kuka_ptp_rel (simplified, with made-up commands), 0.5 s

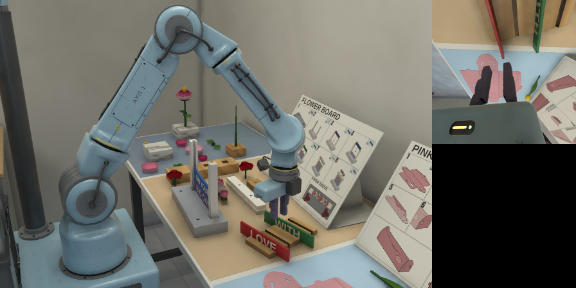R joints 1 28 -21 115 3 45 32, 486 -136 127, 0 -1 -100, 97 25 0, 22. Torso joints 455. Base. Camera -44 -934 663, 38 85 -36, 91 -41 -1

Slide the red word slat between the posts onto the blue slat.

PTP_REL {A1 0.74, A2 3.52, A3 2.24, A4 3.45, A5 5.06, A6 -8.12, A7 0.57}
GRIP(16.1)
